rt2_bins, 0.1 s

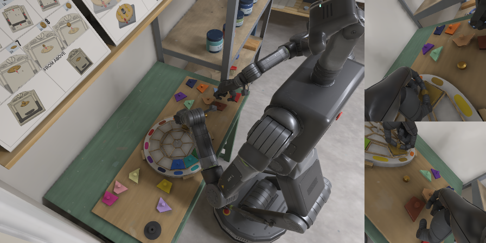R 360 -77 40, 0 1 -100, 87 50 0, 14, tips 18 26 107, 17 68 107, 6 44 74, -10 40 66, -22 39 60. L 400 164 46, 0 0 -100, -95 33 0, 3, tips 18 -33 106, 18 -57 108, 7 -45 63, -10 -43 56, -22 -42 51. Base. Camera -90 641 1051, 42 -39 -82, -73 -68 -6

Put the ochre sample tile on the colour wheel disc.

0 128 128 128 128 128 128 217 128 128 128 128 128 128 128 128 128 128 128 128 128 128 128 128 128 126 128 128 128 255 128 128 128 128 128 128 128 128 128 128 128 128 128 128 128 128 128 128
